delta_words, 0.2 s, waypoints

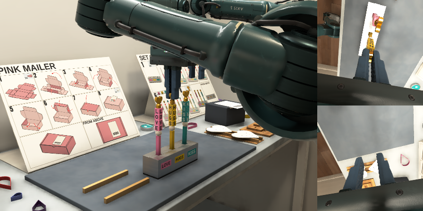R 119 143 1070, 0 100 0, -75 0 66, 25. L 36 164 855, 1 100 -1, -76 1 64, 6. Base. Camera 370, 0 22 98, 100 -1 0

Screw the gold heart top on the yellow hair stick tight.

R right 0 L right 0 cw 19 close 6 B500500500
